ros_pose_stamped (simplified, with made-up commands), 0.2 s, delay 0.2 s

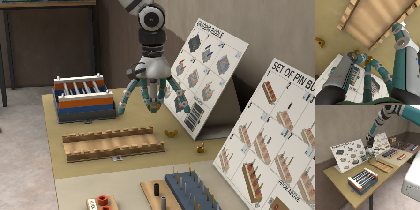R 642 -251 86, 0 -1 -100, 36 93 0, 11, tips 0 -12 146, 90 -29 145, 8 11 146, -8 12 146, -91 -30 144. Base. Camera 145 -1547 578, 34 88 -33, 93 -37 -1
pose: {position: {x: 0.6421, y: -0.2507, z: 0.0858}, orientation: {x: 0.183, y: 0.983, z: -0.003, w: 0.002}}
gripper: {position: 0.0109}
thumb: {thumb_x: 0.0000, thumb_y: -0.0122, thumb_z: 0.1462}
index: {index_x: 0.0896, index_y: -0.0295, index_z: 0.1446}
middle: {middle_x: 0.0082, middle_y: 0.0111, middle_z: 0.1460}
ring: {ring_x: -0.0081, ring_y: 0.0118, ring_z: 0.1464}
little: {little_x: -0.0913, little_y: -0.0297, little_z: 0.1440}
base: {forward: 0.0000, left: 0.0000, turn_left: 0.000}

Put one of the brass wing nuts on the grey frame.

pose: {position: {x: 0.6056, y: -0.1614, z: 0.1097}, orientation: {x: 0.183, y: 0.983, z: -0.001, w: -0.001}}
gripper: {position: 0.0000}
thumb: {thumb_x: 0.0000, thumb_y: -0.0022, thumb_z: 0.1407}
index: {index_x: 0.0898, index_y: -0.0296, index_z: 0.1447}
middle: {middle_x: 0.0026, middle_y: 0.0036, middle_z: 0.1408}
ring: {ring_x: -0.0028, ring_y: 0.0039, ring_z: 0.1416}
little: {little_x: -0.0905, little_y: -0.0294, little_z: 0.1443}
